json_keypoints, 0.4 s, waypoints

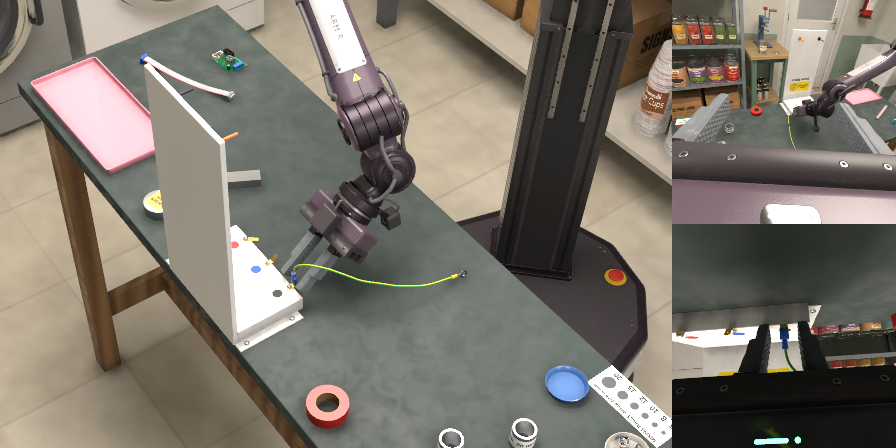R 553 -409 39, 53 -53 -66, 71 71 0, 28. L 489 109 432, 33 -93 -16, -94 -34 4, 110. Camera 1581 -221 1242, -69 -9 -72, -15 99 2
{"right": {"points": [489.0, -344.9, 118.1, 536.0, -425.5, 39.0, 569.7, -391.8, 39.0]}, "left": {"points": [449.7, 221.2, 451.7, 427.8, 87.5, 434.8, 550.1, 131.3, 429.9]}}

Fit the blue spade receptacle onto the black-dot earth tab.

{"right": {"points": [450.9, -307.0, 171.8, 497.9, -387.5, 92.6, 531.5, -353.7, 92.5]}, "left": {"points": [450.0, 221.1, 451.4, 428.2, 87.5, 434.4, 550.5, 131.4, 429.7]}}
